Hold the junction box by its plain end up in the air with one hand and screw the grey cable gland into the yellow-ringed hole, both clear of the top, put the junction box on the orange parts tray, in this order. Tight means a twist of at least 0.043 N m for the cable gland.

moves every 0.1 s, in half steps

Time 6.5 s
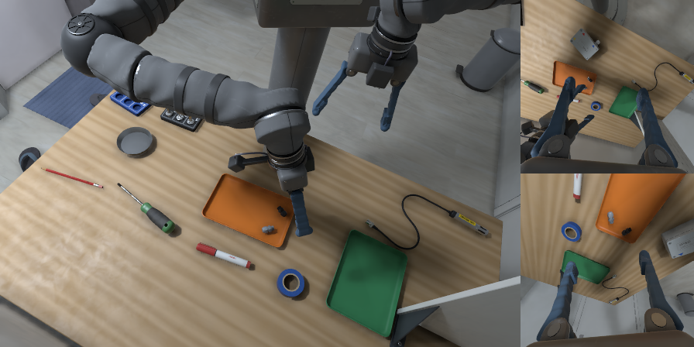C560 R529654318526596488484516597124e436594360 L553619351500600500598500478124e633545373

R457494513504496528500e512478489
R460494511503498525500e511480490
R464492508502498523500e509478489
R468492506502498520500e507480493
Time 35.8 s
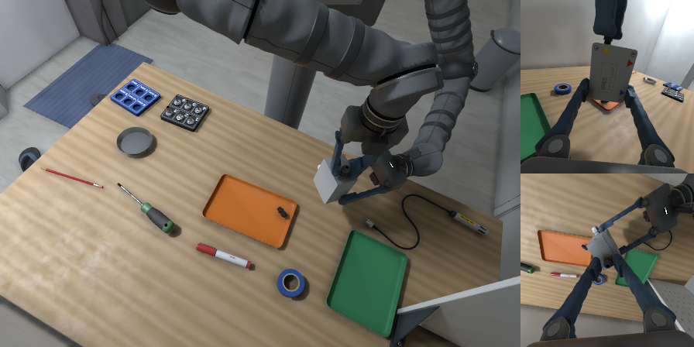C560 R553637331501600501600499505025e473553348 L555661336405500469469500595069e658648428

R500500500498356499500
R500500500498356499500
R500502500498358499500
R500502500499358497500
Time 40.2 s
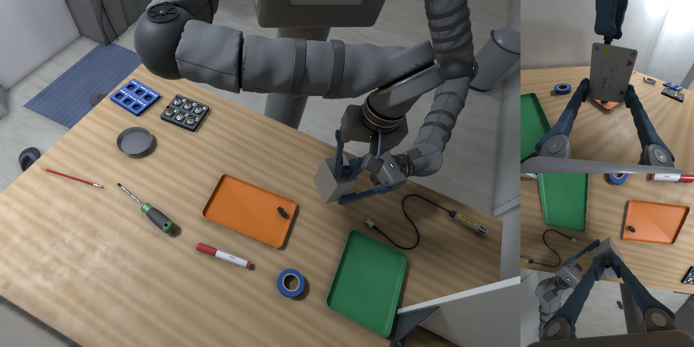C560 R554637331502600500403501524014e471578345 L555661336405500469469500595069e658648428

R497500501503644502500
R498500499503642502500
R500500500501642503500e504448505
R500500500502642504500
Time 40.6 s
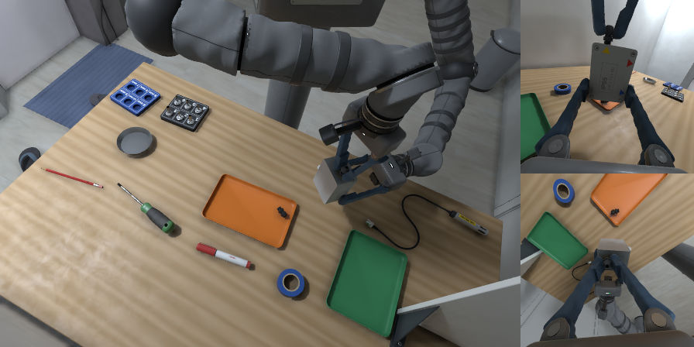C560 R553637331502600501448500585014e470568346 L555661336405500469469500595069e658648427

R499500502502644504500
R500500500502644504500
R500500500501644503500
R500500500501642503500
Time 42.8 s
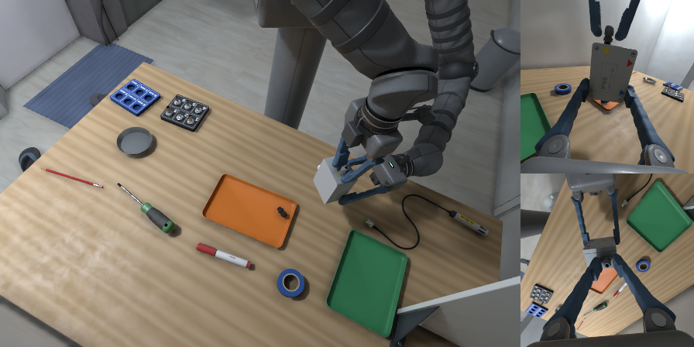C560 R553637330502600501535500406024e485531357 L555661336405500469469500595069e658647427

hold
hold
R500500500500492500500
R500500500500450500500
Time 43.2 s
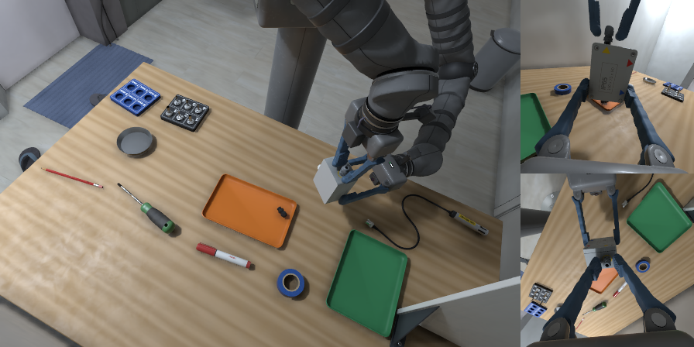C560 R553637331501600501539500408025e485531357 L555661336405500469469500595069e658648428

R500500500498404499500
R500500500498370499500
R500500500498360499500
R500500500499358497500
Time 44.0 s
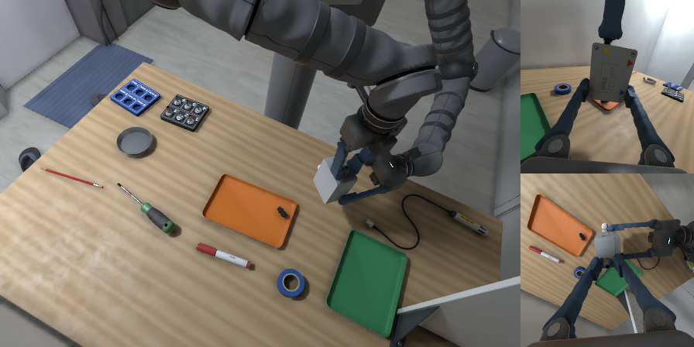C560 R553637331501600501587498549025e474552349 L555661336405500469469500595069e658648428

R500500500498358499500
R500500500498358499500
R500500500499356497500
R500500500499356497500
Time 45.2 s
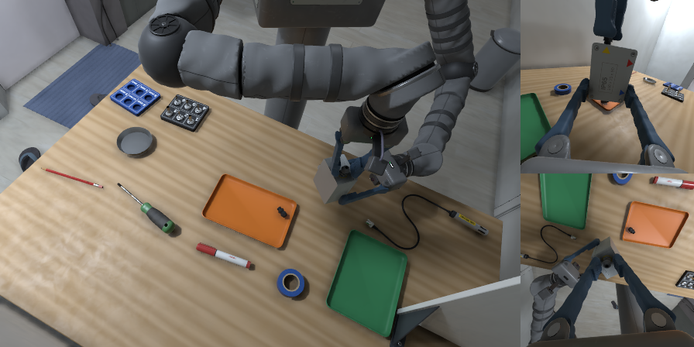C560 R553637331501600501400501506025e471582345 L555661336405500469469500595069e658648428

R500500500499358497500
R500500500499356497500e511562505
R500500500498356496500e515564507
R501500498497356498500e518562509
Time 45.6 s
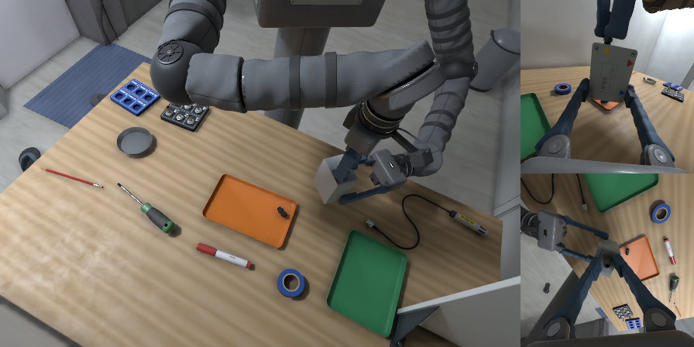C560 R553637331502600501442502418025e473593346 L555661336405500469469500595069e658648428

R501500498497358498500e515544507
R500502500498358499500e515534507
R500502500498366499500
R500500500498406499500
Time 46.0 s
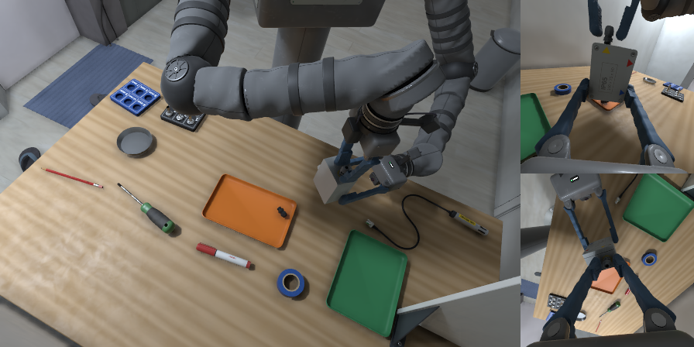C560 R553637331502600501524500403025e476600348 L555661336405500469469500595069e658648428

hold
hold
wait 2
R500500500500500500486
hold
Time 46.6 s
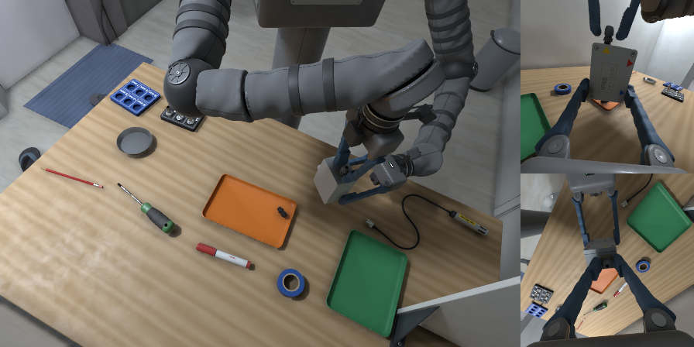C560 R553637331502600501535500406025e476602348 L555661336405500469469500595069e658648428

hold
hold
hold
hold
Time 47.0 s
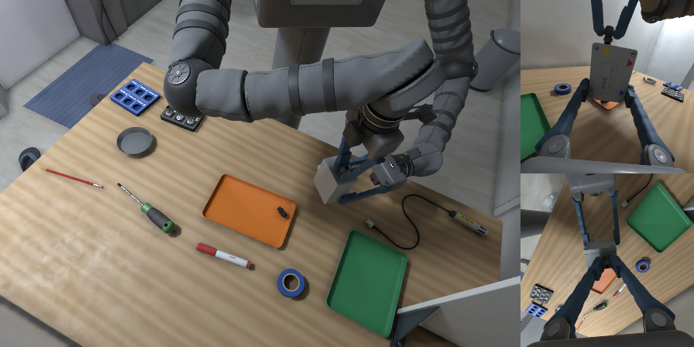C560 R553637331502600501535500406014e476602348 L555661336405500469469500595069e658648428

R500500500500526500500
R500500500502574501496
R500500500501616503505e484456492
R500500500501638503500e482448491
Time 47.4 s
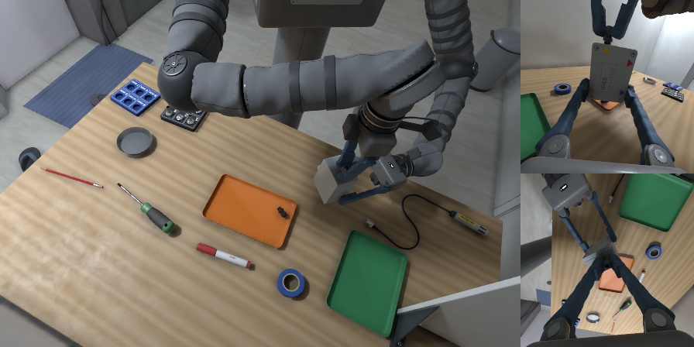C560 R554637331501600500487501401014e475598347 L555661336405500469469500595069e658648428

R500500500502642501500e484446492
R498500499502642501500e483444494
R499500502502642501500e487442494
R499500502503644502500e489442495
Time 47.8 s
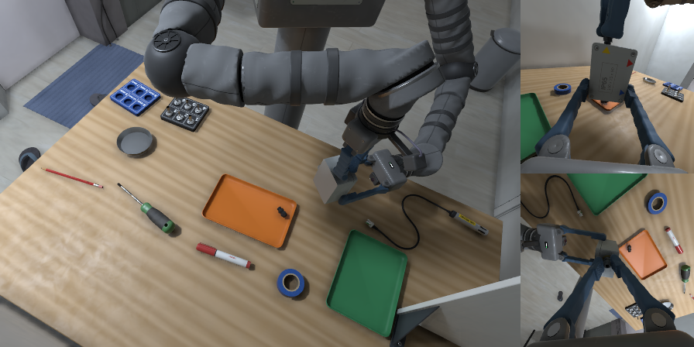C560 R553637331501600500415501448014e472588346 L555661336405500469469500595069e658648428

R499500502503644502500e492442497
R500500500503644502500
R500502500501642503500
R500500500501642503500
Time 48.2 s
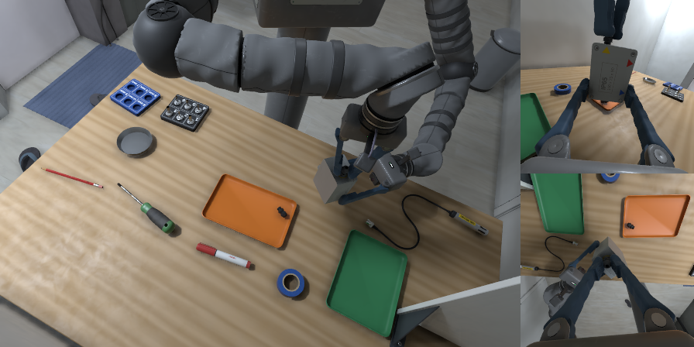C560 R554637331502600500406501534013e470577345 L555661336405500469469500595069e658648428

R498500499501642503500
R498500499503644502500
R500500500503644502500
R500500500502644504500
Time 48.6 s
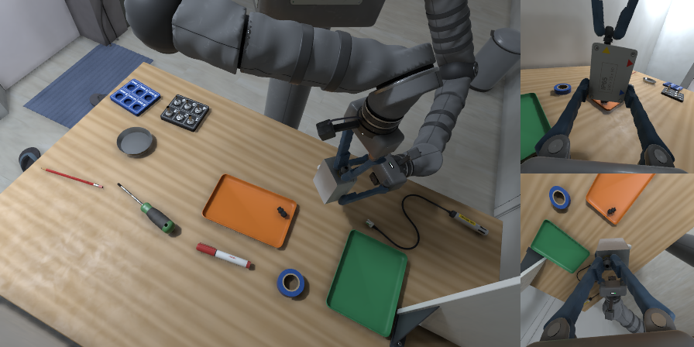C560 R553637331502600501468500595014e471567346 L555661336405500469469500595069e658648427

R499500502502642504500
R499502502501642503500
R500502500502644501500
R500500500502644501500
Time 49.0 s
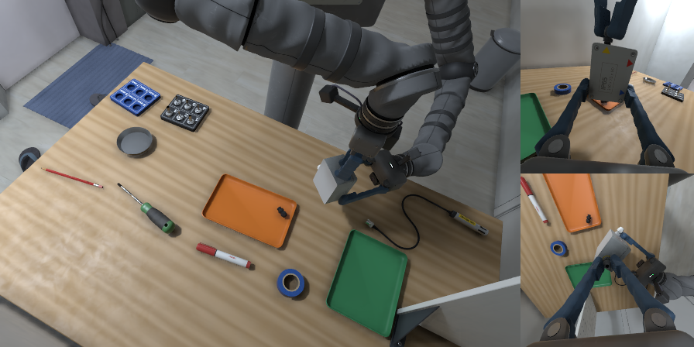C560 R554638331502600500555499584013e473556348 L555661336405500469469500595069e658648428

R498500499503644502500
R500500500502642504500
R500500500502642504500
R500500500501642503500
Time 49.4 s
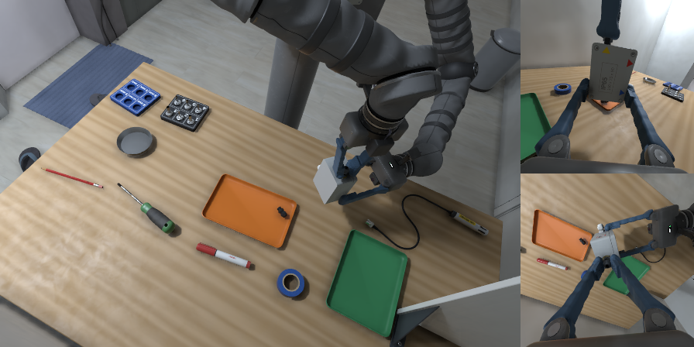C560 R554638331501600501599499510013e477545351 L555661336405500469469500595069e658648428

R498500499501644503500e525448520
R498500499501644503500e519464514
R498500499501644503500
R498502499501642503500
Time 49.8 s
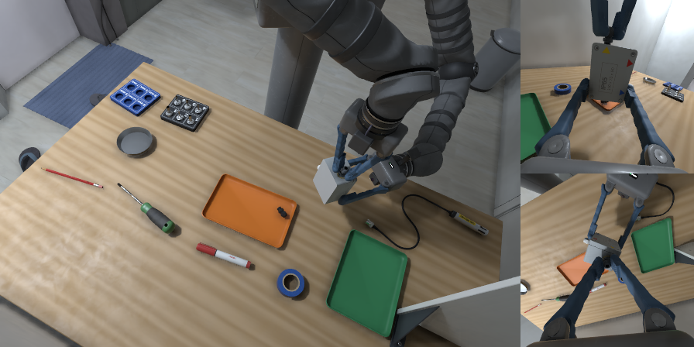C560 R553638331501600501570500428013e481537354 L555661336405500469469499595069e658647427

R500500500501616503500
R500500500501568503500
R498500499500528500500
R498500499500506500500
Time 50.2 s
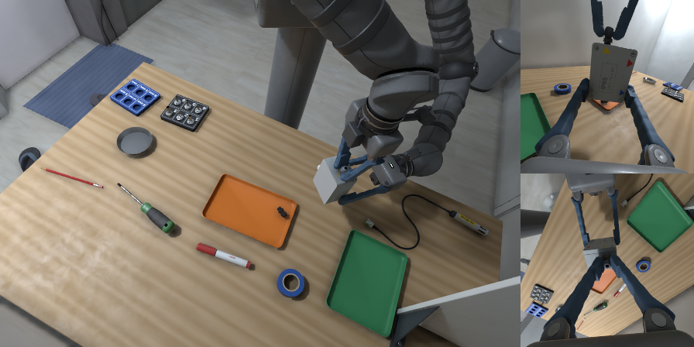C560 R553638331502600501535500406013e485531357 L555661336405501469469500595069e658647427

hold
R500500500
R500502500500500500511
hold
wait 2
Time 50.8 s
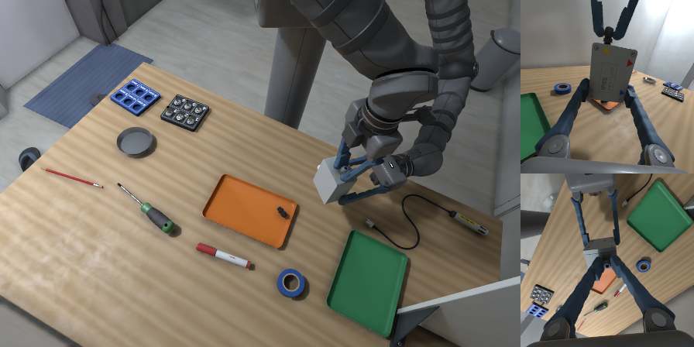C560 R553638331502600501534500406015e485531357 L555661336405501469469500595069e658647427

hold
hold
R500498500500472500500
R500498500498424499500
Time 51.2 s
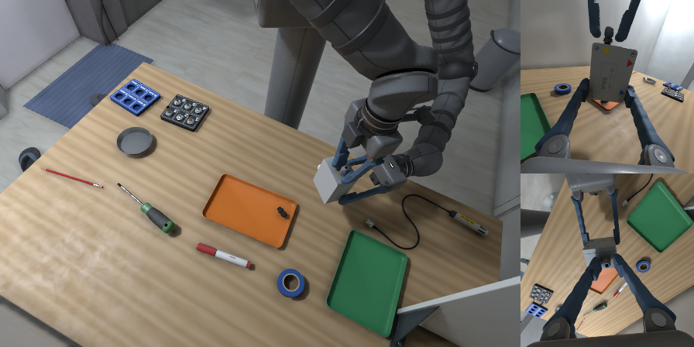C560 R553638331501600501539500408025e485532356 L555661336405500469469500595069e658648428

R500500500498384499500
R499502502498364499500
R502502501498358499500
R500500500499356497500
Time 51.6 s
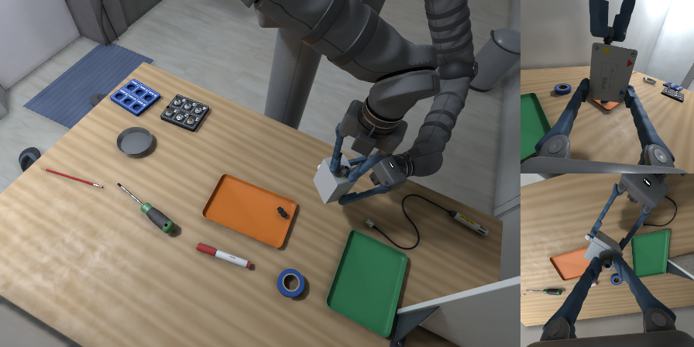C560 R553638331501600500587499451025e478542352 L555661336405500469469500595069e658648428

R500500500499358497500
R500500500499358497500
R500500500498358499500
R500500500498356499500
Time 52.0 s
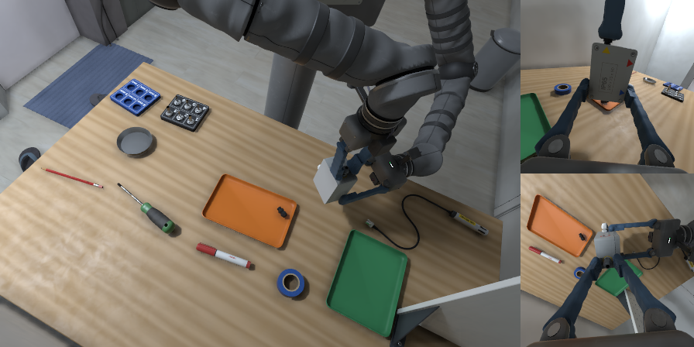C560 R553638331502600501588498548025e473553348 L555661336405500469469500595069e658648428

R500502500498356499500
R500502500498356499500
R500502500498358499500
R500500500499358497500
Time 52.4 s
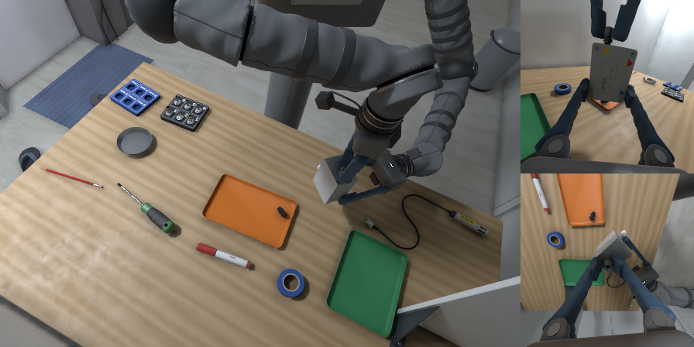C560 R553638331501600501517499599025e471564346 L555661336405500469469500595069e658648428

R502500501499358497500
R500500500499356497500
R500500500497356498500
R500500500497358498500
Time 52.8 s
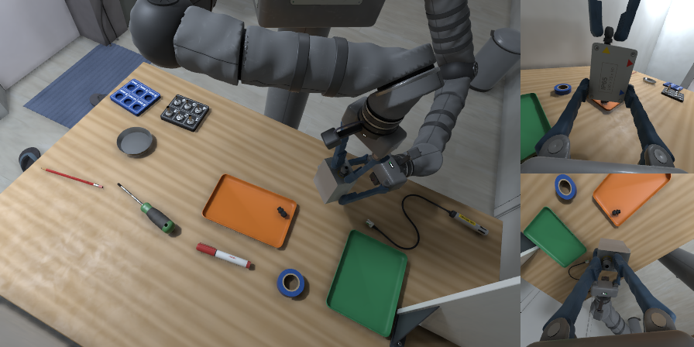C560 R553638331501600501433500574025e470574345 L555661336405500469469500595069e658648428

R500500500497358498500
R500500500498358499500
R500502500498356499500
R500502500498356499500
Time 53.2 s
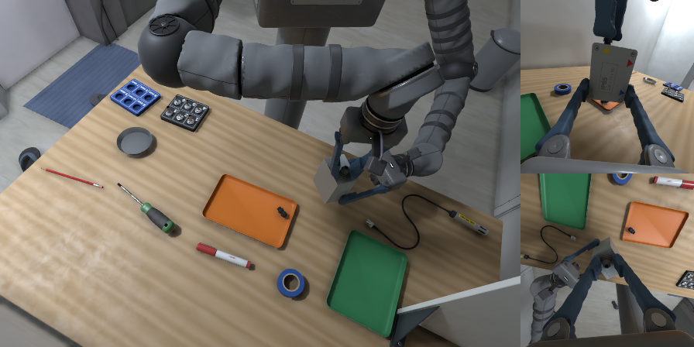C560 R553638331501600501400501495025e471583345 L555661336405500469469500595069e658648428

R502502501499356497500e511560505
R502500501499358497500e515562507
R500500500498358499500e516560508
R501500498497358498500
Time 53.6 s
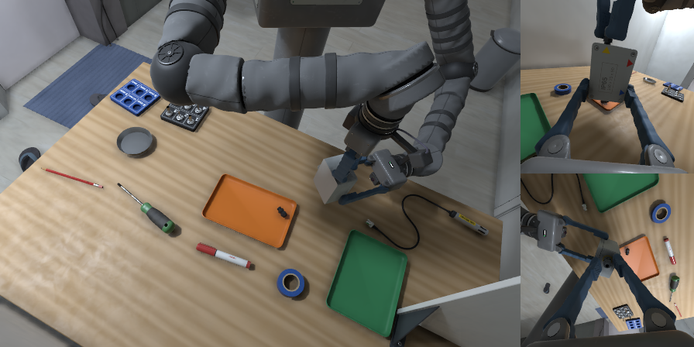C560 R553638331501600501442502419025e473594346 L555661336405500469469500595069e658648428

R501500498497356498500e513538506
R500500500498356499500
R500500500498384499500
R500502500500432500500
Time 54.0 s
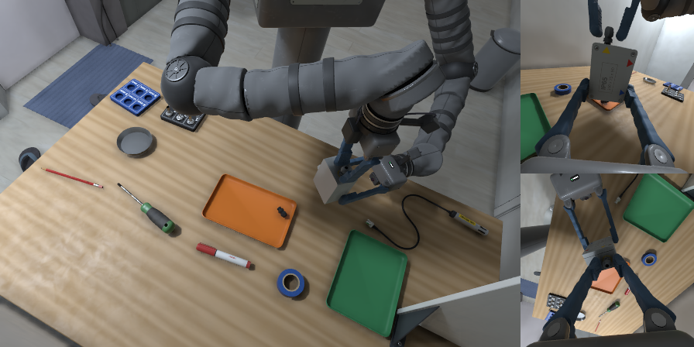C560 R553638331501600501524500403025e476601348 L555661336405500469469500595069e658648428

R500500500
R500500500500494500500
hold
hold
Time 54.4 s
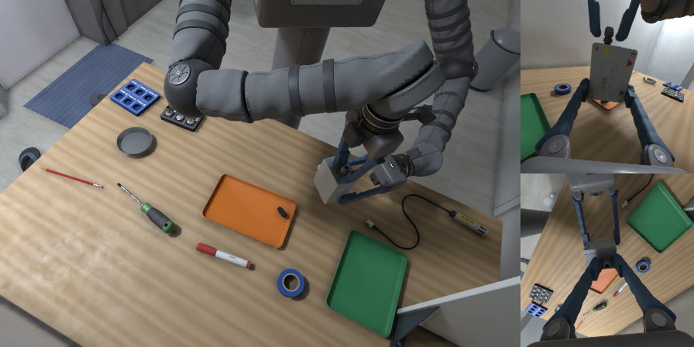C560 R553638331501600501535500406025e476602348 L555661336405500469469500595069e658648428

hold
R500500500500502500486
hold
hold
hold
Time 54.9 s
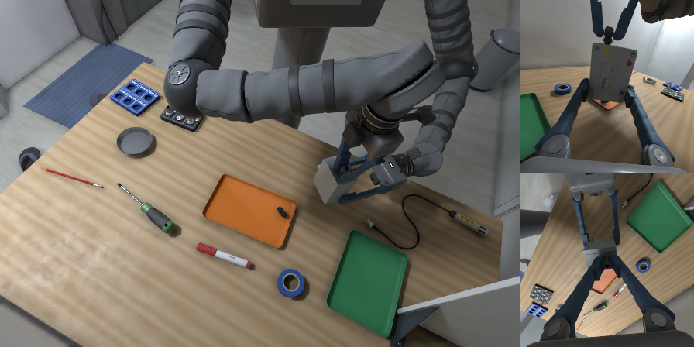C560 R553638331501600501535500406014e476602348 L555661336405500469469500595069e658648428

hold
hold
R500500500500526500496
R500500500502574501505
R500500500502616501500e484456492
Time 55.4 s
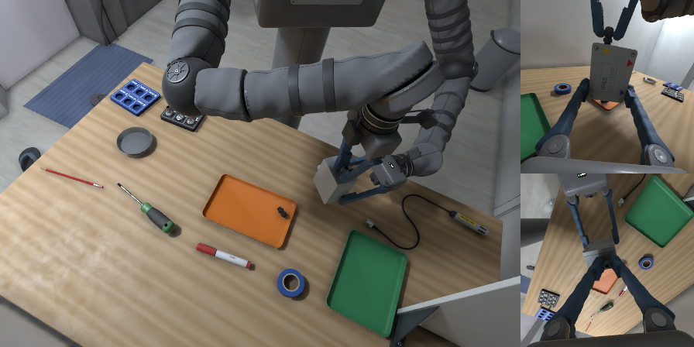C560 R553638331501600501518500402014e476600348 L555661336405500469469500595069e658648428

R500500500501636503500e482448491
R499500502501642503500e484446492
R500500500502642501500
R500500500502642501500
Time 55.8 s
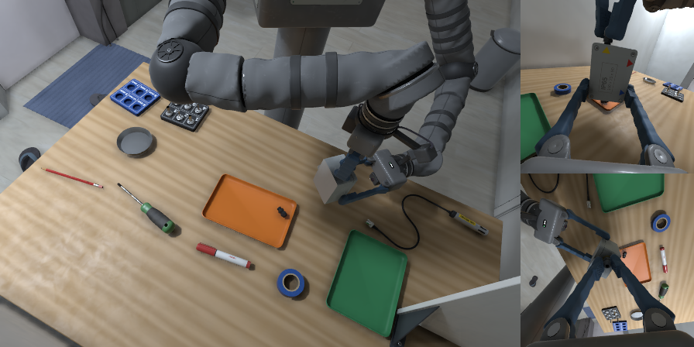C560 R553638331501600500445501416013e473591346 L555661336405500469469500595069e658648428

R500500500502642501500
R500500500503644502500
R499500502503644502500
R500500500502644504500e497446501
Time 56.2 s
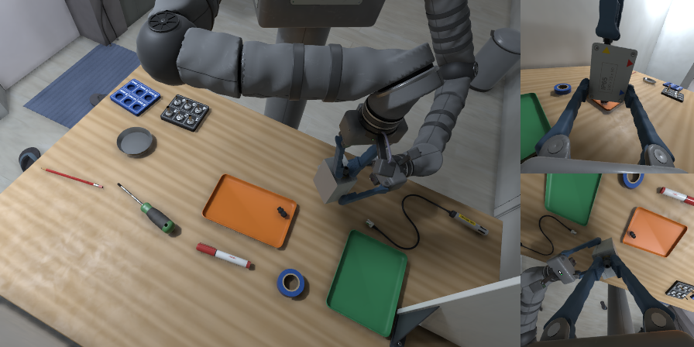C560 R553638331502600501400502502014e471580345 L555661336405500469469500595069e658648428

R500500500501642503500
R500500500501642503500
R498500499501642503500
R498500499503644502500
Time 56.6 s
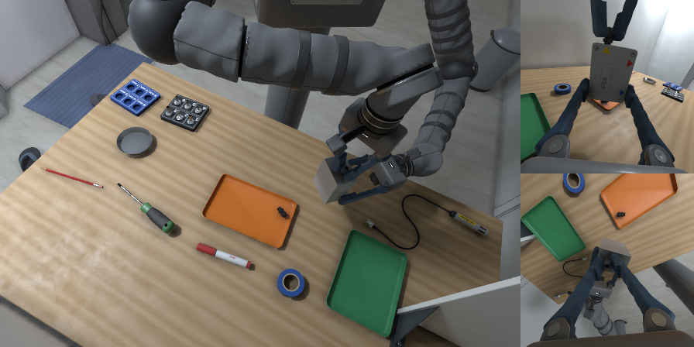C560 R554638331502600500439501579013e471570346 L555661336405500469469499595069e658648428

R500500500503644502500
R500500500503644502500
R499500502501642503500
R499500502501642503500
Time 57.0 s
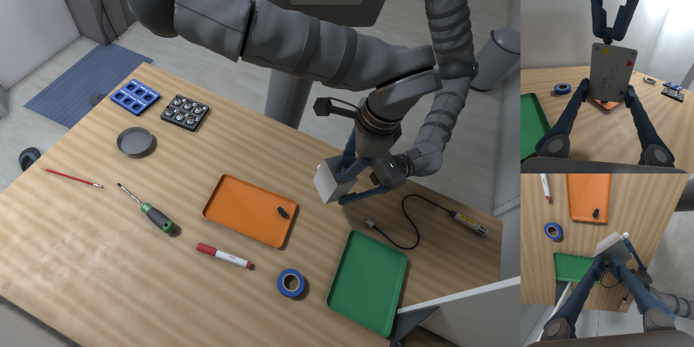C560 R554638331502600501513499599014e472559347 L555661336405500469469500595069e658648427

R497500501502644504500
R498500499503644502500
R500500500503644502500
R500500500501642503500
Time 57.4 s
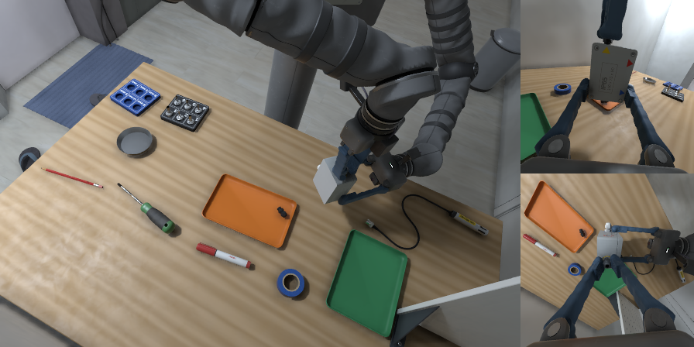C560 R553638331502600501591498542013e475549350 L555661336405500469469500595069e658647427

R500500500501642503500
R498500499501642503500
R498500499501644503500e521460516
R498500499501644503500
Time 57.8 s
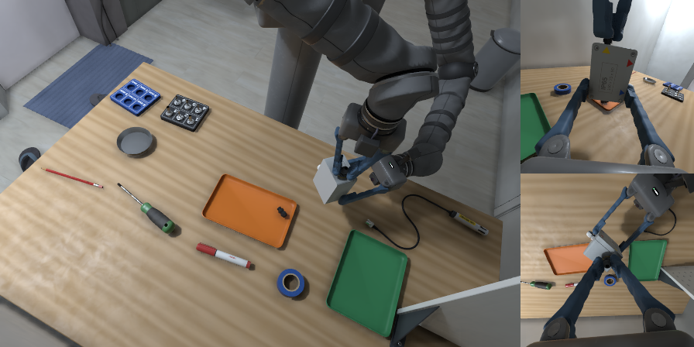C560 R553638331502600501590499455013e480539353 L555661336405500469469500595069e658648427

R500500500501644503500
R500500500502616501500
R500500500502568501500
hold
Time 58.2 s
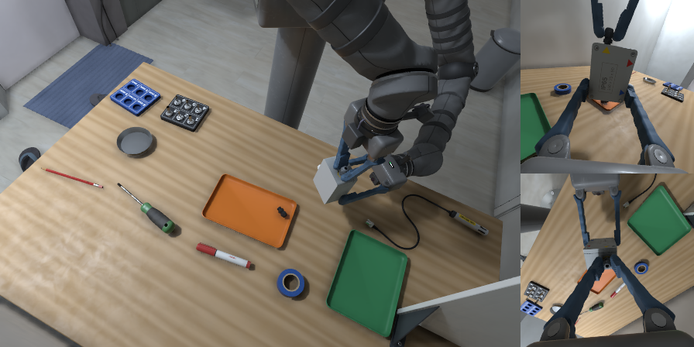C560 R554638331502600501537500407013e485532356 L555661336405500469469499595069e658647427

hold
hold
R498500499500500500511
hold
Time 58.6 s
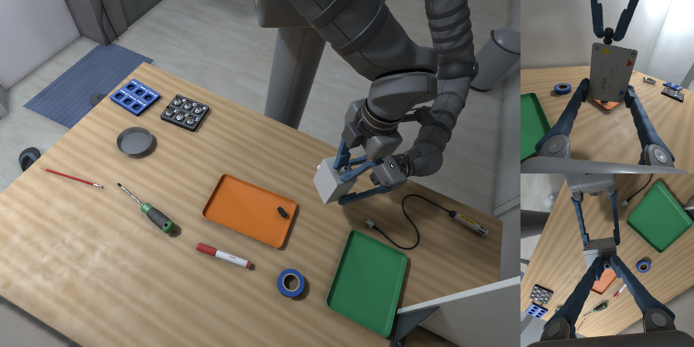C560 R554638331502600501535500406013e485532357 L555661336405500469469500595069e658647427

hold
hold
R502500501500492500500
R502500501500450500500
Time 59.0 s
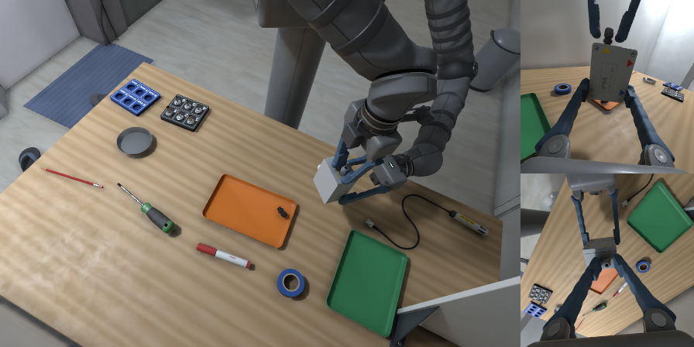C560 R553638331502600501538500408025e485532356 L555661336405500469469500595069e658648428

R502500501498402499500
R500500500498370499500
R500500500498360499500
R500500500498358499500
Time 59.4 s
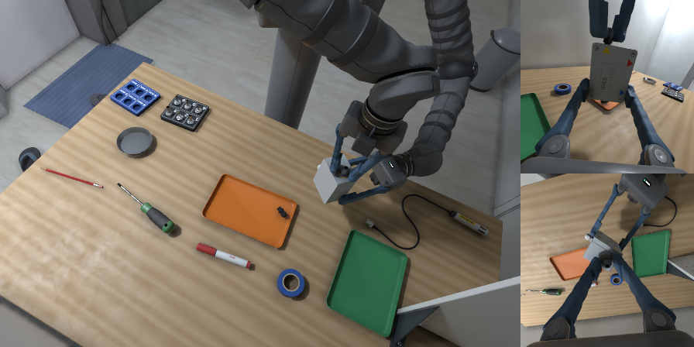C560 R554638331501600501588499452025e479541352 L555661336405500469469500595069e658648428

R500500500499358497500
R500500500499358497500
R500502500499358497500
R500502500498356499500
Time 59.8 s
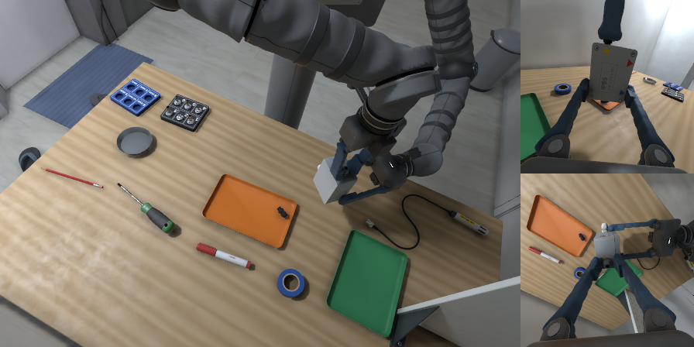C560 R553638331502600501588498548025e474552349 L555661336405500469469500595069e658648428

R500500500498356499500
R500500500498356499500
R500500500498358499500
R500502500498358496500
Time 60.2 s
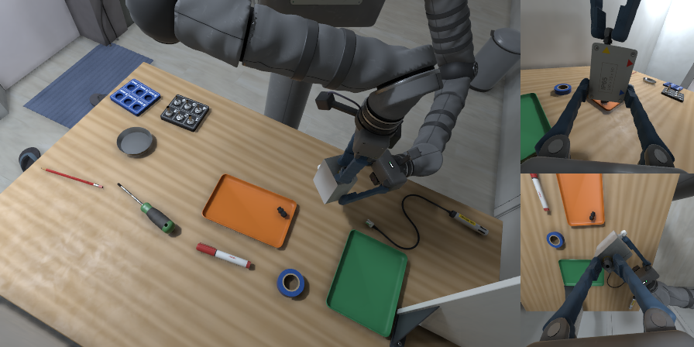C560 R553638331501600501517499599025e471563346 L555661336405500469469500595069e658648428

R500500500499358497500
R500500500498356499500
R500500500498356499500
R500502500497356498500
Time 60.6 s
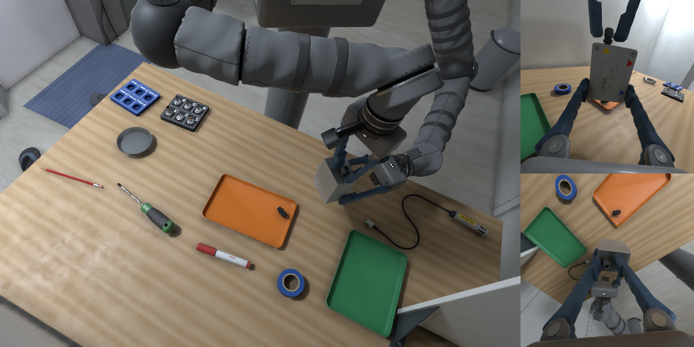C560 R553638331501600501433500574025e471573345 L555661336405500469469500595069e658648428

R500502500498358496500
R500500500498358499500
R500500500498358499500
R502500501498356499500
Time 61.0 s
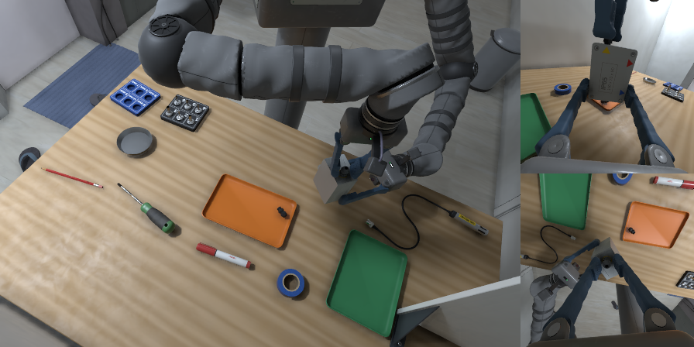C560 R553638331501600501400501495025e471582345 L555661336405500469469500595069e658648428

R500502500498356499500
R502500501498356499500e513562506
R500500500499358497500
R500500500499358497500
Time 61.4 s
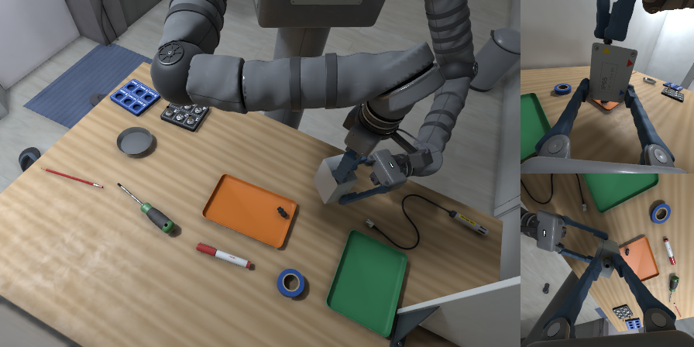C560 R553638331501600501442502419025e473593346 L555661336405500469469500595069e658648428

R500502500497358498500
R502502501497356498500e513536506
R500500500498366499500e515534507
R500500500500406500500e511522505
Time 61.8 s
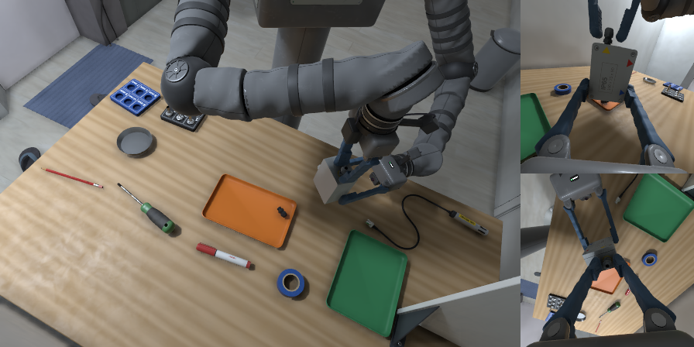C560 R553638331501600501524500403025e476601348 L555661336405500469469500595069e658648428

hold
hold
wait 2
R500500500500500500486
hold
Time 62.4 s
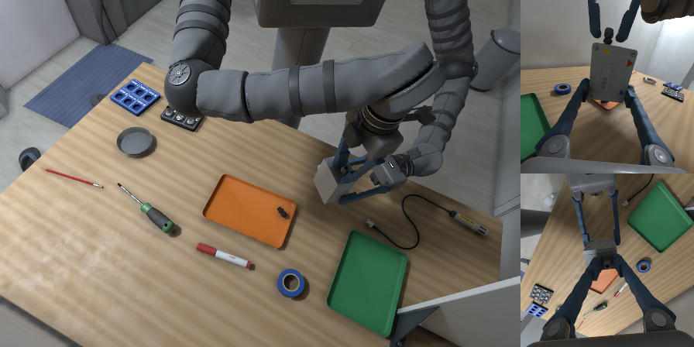C560 R553638331501600501535501406025e477602348 L555661336405500469469500595069e658648428

hold
hold
hold
hold
